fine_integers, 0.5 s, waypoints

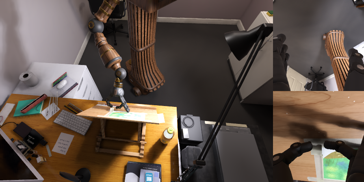R 404 -689 896, 45 -64 -62, 78 62 -8, 21, tips 0 -21 129, 23 97 134, 0 18 131, -23 99 132. L 434 370 1304, 0 0 -100, 0 -100 0, 126, tips 0 76 145, 23 -74 147, 0 -74 147, -23 -74 147. Camera 819 -799 1752, -42 31 -85, 63 78 -3
40392,-68949,89650,9605,20973,-5671,2083,0,-2073,12913,2303,9664,13443,0,1780,13065,-2303,9913,13223,43437,36995,130427,-31416,-2,-6,12610,0,7575,14485,2303,-7410,14652,0,-7410,14652,-2303,-7410,14652

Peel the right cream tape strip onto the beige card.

40551,-68898,89665,9643,20966,-5694,0,0,-1373,12901,2303,10264,12943,0,964,13064,-2303,10327,12910,43533,36991,130387,-31420,-10,-3,12610,0,7575,14485,2303,-7410,14652,0,-7410,14652,-2303,-7410,14652
